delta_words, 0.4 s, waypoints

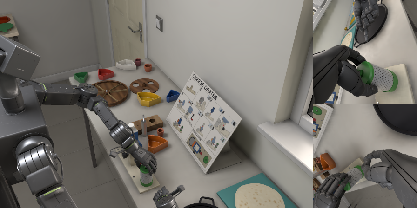R -14 1031 871, -44 1 90, 31 94 14, 0, tips 27 66 80, 24 92 102, 5 33 54, -8 32 49, -18 32 46. L -66 1058 979, 15 98 11, -82 6 56, 46, tips 12 -9 105, 18 -67 106, 4 -67 105, -11 -60 102, -23 -63 92. Base. Camera 1151, -1 59 81, 100 2 0

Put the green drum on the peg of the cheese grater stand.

R right 0 tipaway 0t501500501i500500500m500500501r500500500l500500500 L down 4 near 1 close 15t501477496i499514498m500508499r500502499l500500500 B500500500
